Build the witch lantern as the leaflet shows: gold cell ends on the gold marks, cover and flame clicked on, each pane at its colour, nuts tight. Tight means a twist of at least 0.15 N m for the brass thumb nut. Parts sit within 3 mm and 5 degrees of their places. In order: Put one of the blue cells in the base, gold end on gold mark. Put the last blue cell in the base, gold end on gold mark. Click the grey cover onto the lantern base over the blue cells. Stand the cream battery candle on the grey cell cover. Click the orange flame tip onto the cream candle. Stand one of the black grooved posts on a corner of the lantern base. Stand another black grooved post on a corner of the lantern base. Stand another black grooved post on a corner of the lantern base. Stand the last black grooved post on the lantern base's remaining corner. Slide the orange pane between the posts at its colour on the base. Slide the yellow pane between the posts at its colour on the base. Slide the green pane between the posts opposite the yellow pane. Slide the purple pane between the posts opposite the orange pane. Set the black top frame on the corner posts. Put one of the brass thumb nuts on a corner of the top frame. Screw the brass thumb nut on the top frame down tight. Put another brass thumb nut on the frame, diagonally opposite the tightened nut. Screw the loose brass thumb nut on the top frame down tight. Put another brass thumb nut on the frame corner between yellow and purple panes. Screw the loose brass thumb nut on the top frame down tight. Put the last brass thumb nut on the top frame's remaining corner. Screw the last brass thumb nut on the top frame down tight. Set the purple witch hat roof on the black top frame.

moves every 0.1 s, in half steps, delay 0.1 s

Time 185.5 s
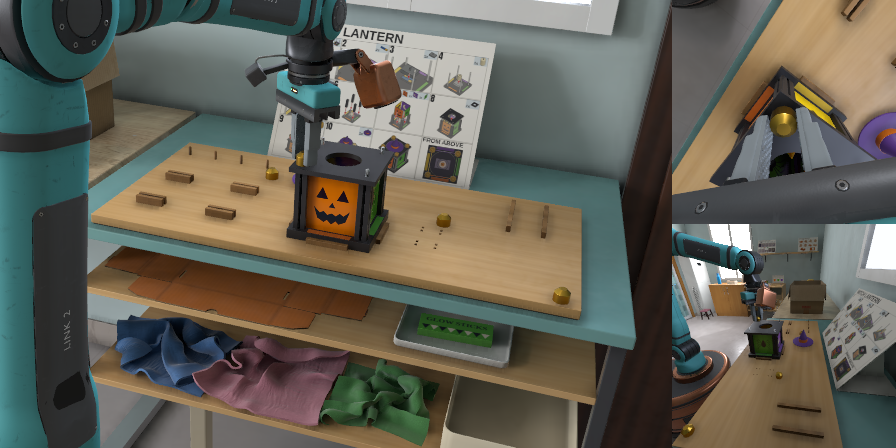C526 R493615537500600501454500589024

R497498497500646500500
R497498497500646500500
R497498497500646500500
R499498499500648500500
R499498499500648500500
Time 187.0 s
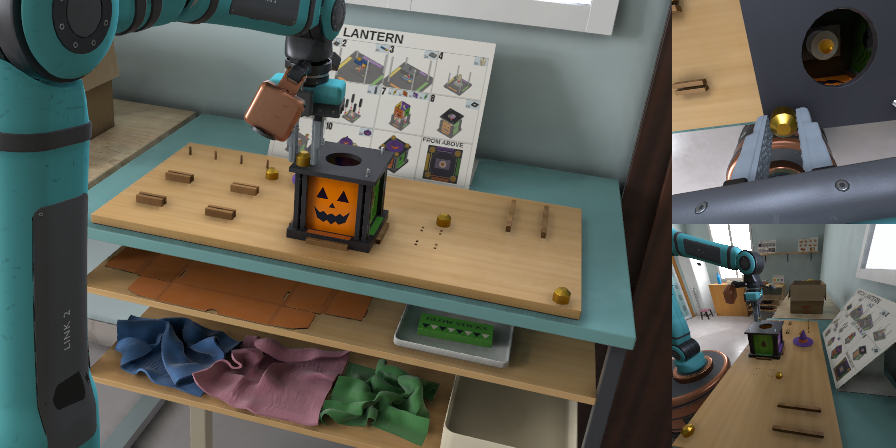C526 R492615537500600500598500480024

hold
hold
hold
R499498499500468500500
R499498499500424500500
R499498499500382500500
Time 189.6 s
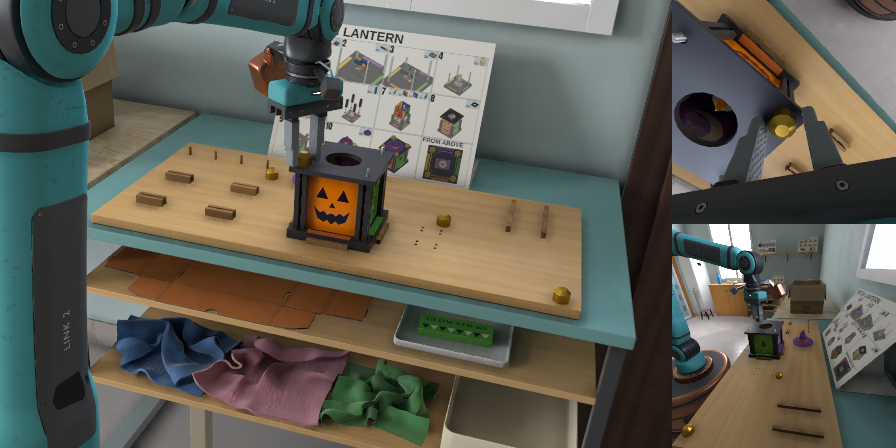C526 R492615537501600500428501430034

R501498499499354501500
R500498500500354500500
R500496500500352500500
R499496499500352500500
R499498499499354499500
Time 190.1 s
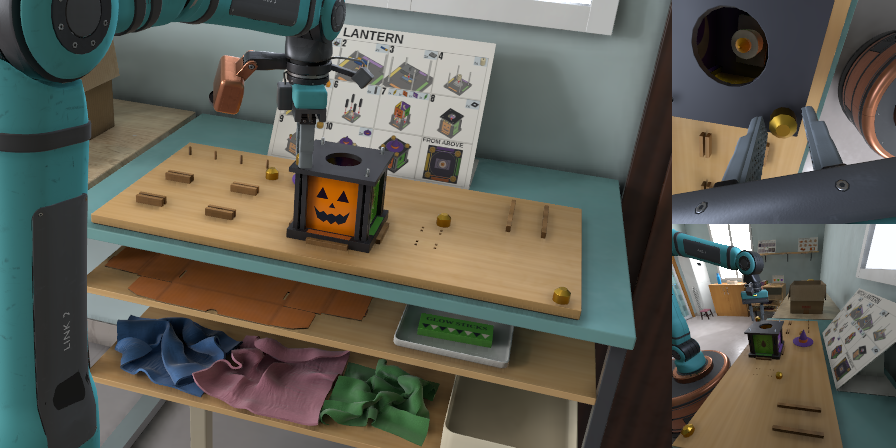C526 R492615537500600500523500403034

R499498499499386499500
R499498499499430499500
hold
hold
hold
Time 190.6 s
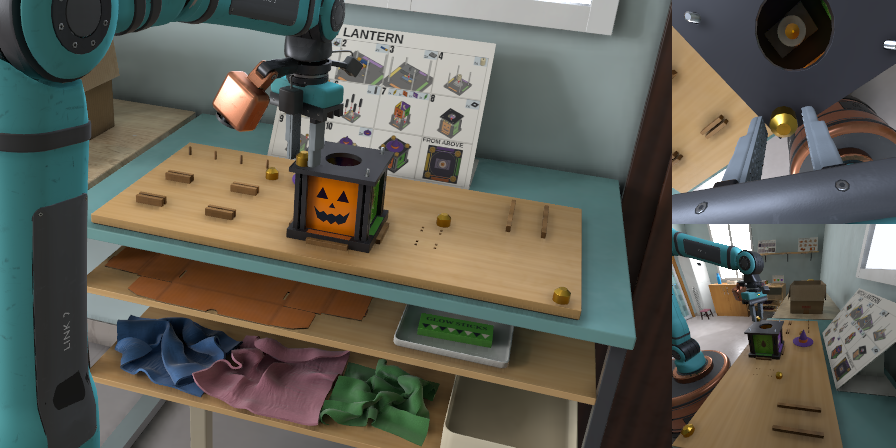C526 R492615537501600500575500434034

hold
R499498499500502500466
hold
hold
hold
R500498497500514500500
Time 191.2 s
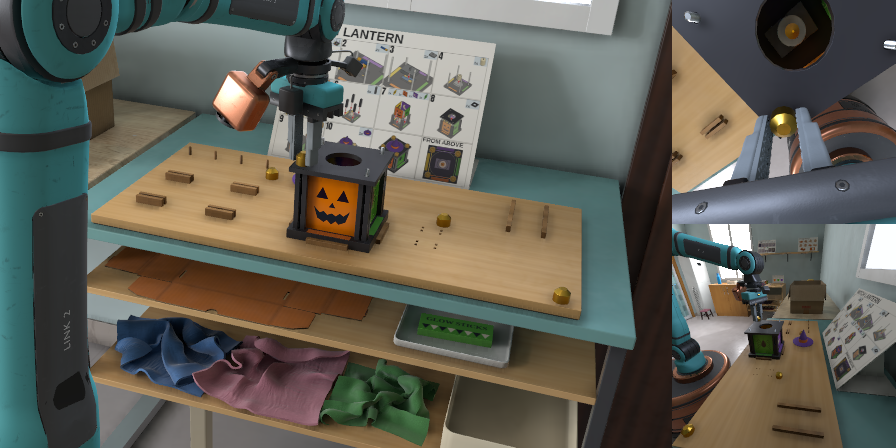C526 R492615537501600500575500433024

R500498497500554500500
R500498497501598501500
R499498499501628501500
R500498497501642501500
R500498497501646501500
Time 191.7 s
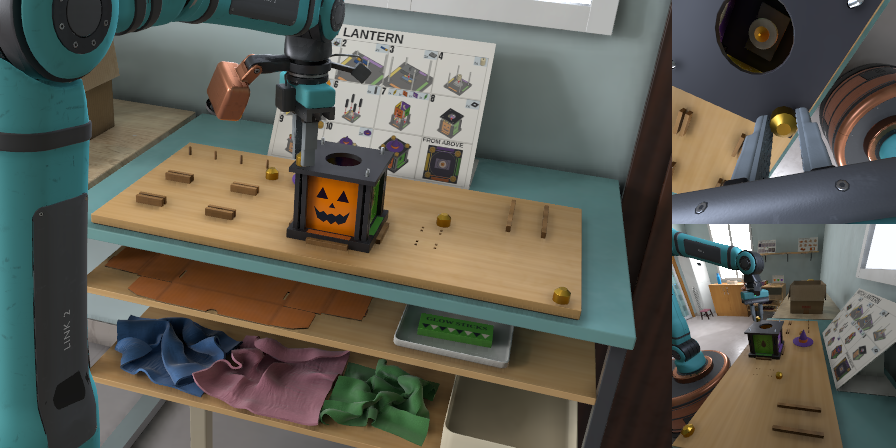C526 R492615537500600500532500405024

R500498497501648501500
R500498497501648499500
R500498497501648499500
R500498497501648499500
R498498496501648499500
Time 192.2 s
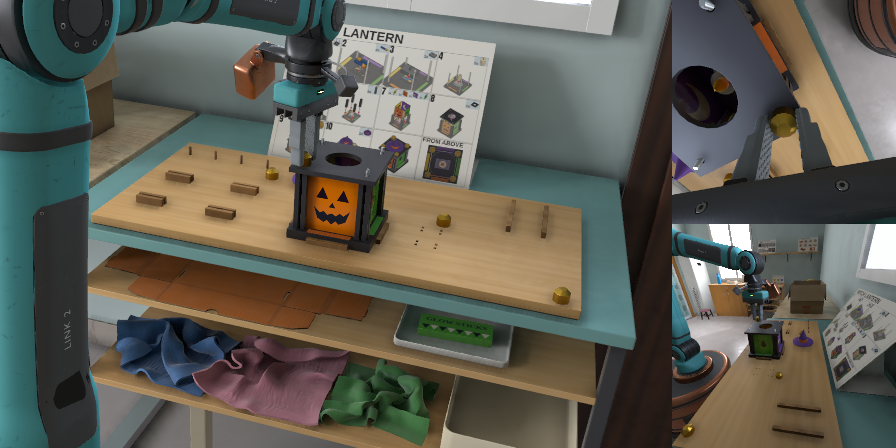C526 R492615537500600500436500423024

R498498496501648499500
R498498496501648499500
R498498496500648500500
R498498496500648500500
R498498496499648499500
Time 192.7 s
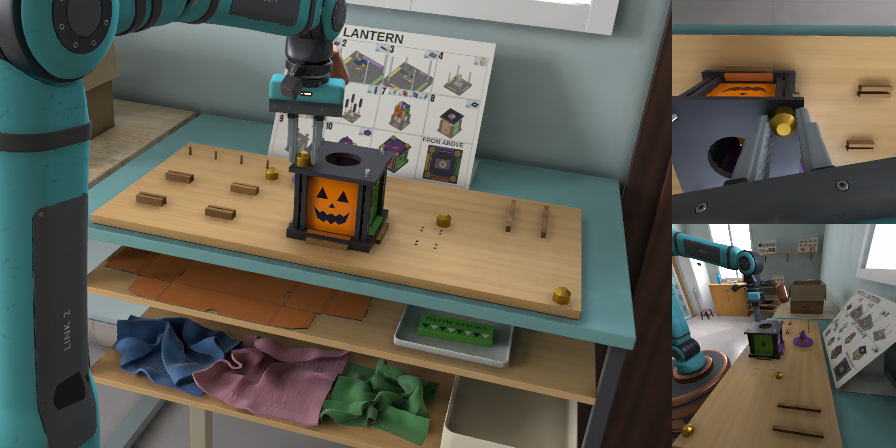C526 R492615537500600501401500516024

R498498496499648499500
R498498496499648499500
R497498497499646499500
R497498497499646499500
R497498497499648501500
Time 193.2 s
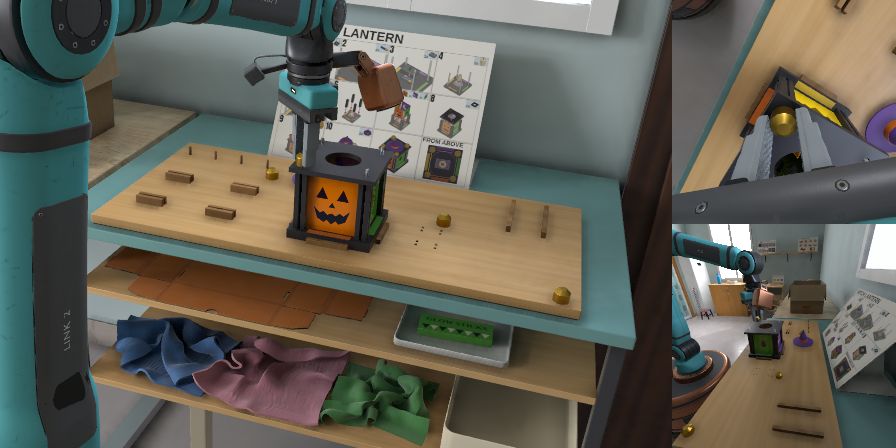C526 R493615537500600501462499593024

R497498497499648501500
R497498497499648501500
R497498497500648500500
R497498497500648500500
R497498497500648500500
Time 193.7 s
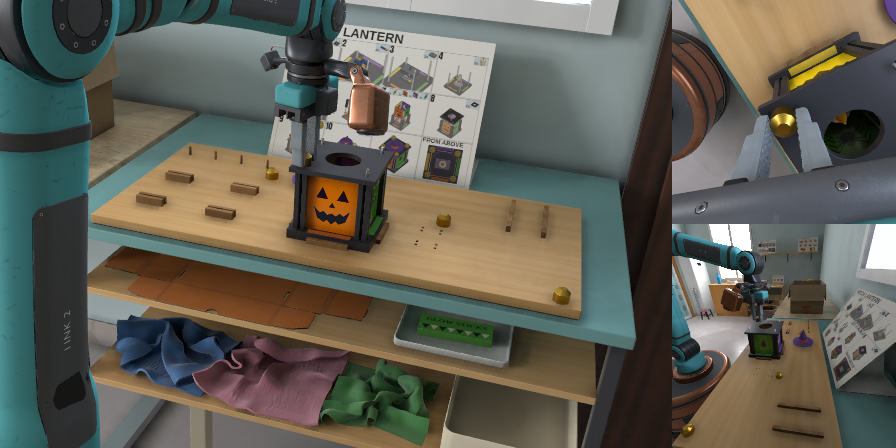C526 R493615537500600500560500580024

R497498497501648501500
R497498497501648501500
R499498499501632501500
R499498499500592500500
hold
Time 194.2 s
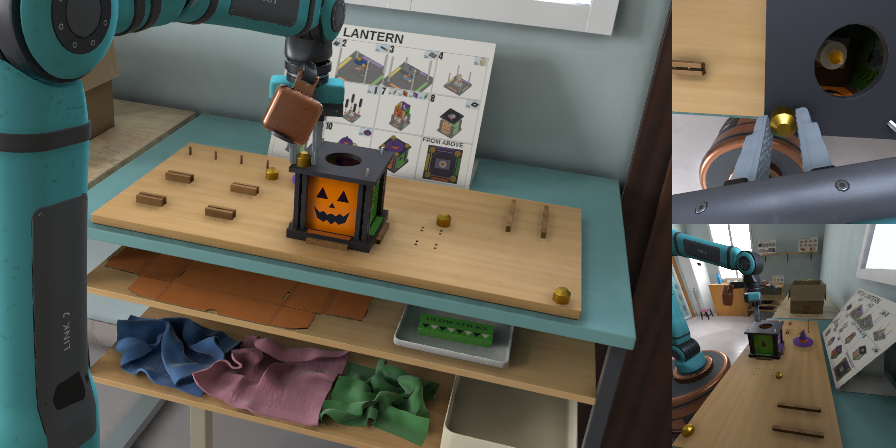C526 R492615537500600500600500493024

hold
hold
R499498499
R499498499500500500510
hold
hold
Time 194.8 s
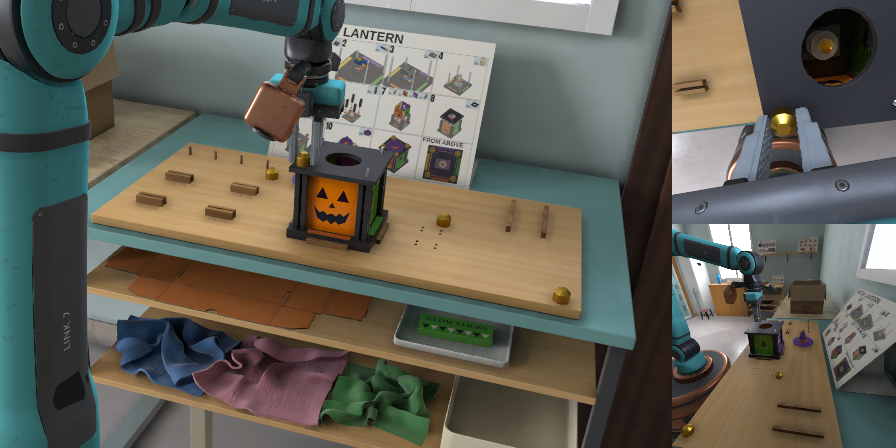C526 R492615537501600500598499480024

hold
hold
R499498499500468500500
R499498499500422500500
R499498499500382500500
R500498497500362500500
